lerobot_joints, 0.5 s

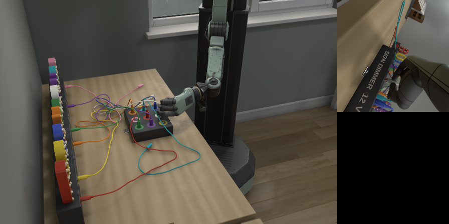R joints -5 -3 73 -95 -54 30, 543 -183 83, 6 -97 -22, 100 5 7, 0, tips 21 43 128, 25 68 130, 8 54 76, -14 52 67. Torso joints 767. Base. Camera 1710 186 840, -82 -22 -53, -26 97 -1
{"j1.pos": -5.2, "j2.pos": -2.7, "j3.pos": 73.1, "j4.pos": -94.8, "j5.pos": -53.8, "j6.pos": 29.7, "grip.pos": 0, "thumb_x.pos": 21.3, "thumb_y.pos": 42.7, "thumb_z.pos": 128.2, "index_x.pos": 24.5, "index_y.pos": 67.9, "index_z.pos": 130.3, "middle_x.pos": 7.9, "middle_y.pos": 54.1, "middle_z.pos": 75.8, "ring_x.pos": -13.8, "ring_y.pos": 52.0, "ring_z.pos": 67.2, "t1.pos": 767.0, "forward.pos": 0.0, "left.pos": 0.0, "turn_left.pos": 0.0}

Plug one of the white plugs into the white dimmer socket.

{"j1.pos": -5.2, "j2.pos": -2.1, "j3.pos": 71.1, "j4.pos": -95.6, "j5.pos": -53.8, "j6.pos": 31.3, "grip.pos": 0, "thumb_x.pos": 24.8, "thumb_y.pos": 60.6, "thumb_z.pos": 119.1, "index_x.pos": 27.7, "index_y.pos": 50.9, "index_z.pos": 120.3, "middle_x.pos": 7.9, "middle_y.pos": 53.7, "middle_z.pos": 76.0, "ring_x.pos": -13.8, "ring_y.pos": 52.1, "ring_z.pos": 67.2, "t1.pos": 766.7, "forward.pos": 0.0, "left.pos": 0.0, "turn_left.pos": 0.0}
